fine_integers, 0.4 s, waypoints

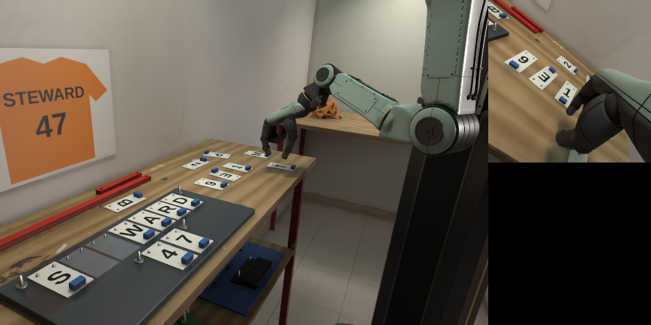R 235 -328 76, 3 1 -100, 72 -69 1, 18, tips 20 30 149, 20 82 150, 8 52 89, -14 48 80. Base. Camera 689 551 381, -35 -88 -33, -94 35 6
23522,-32789,7586,-28865,-12384,-505,1793,1986,3009,14902,1995,8187,15019,787,5237,8920,-1351,4821,7957,0,0,0

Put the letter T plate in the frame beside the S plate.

15976,-35839,5586,-28841,-12393,-79,1825,1999,3005,14904,2045,8093,15011,779,5254,8949,-1353,4821,7968,-4,0,-4
